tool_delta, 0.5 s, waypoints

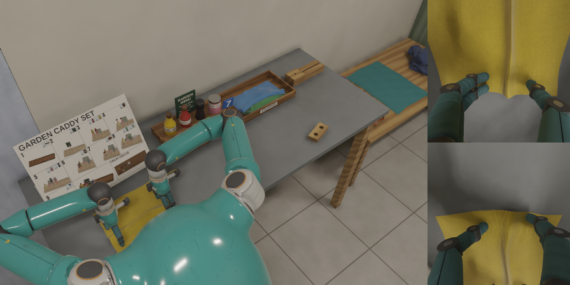R -194 1233 826, -1 100 1, 60 2 -80, 73, tips 0 -27 145, 12 55 149, -12 72 146. L -351 1234 705, -2 100 4, 60 4 -80, 65, tips 0 58 148, 12 -24 146, -12 -24 146. Base. Camera 2074, 0 74 67, 100 0 0

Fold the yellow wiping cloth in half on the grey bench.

R500503504501500500498t500500500i500503498m500493500 L500504504501500500508t500507499i500500500m500500500 B500500500
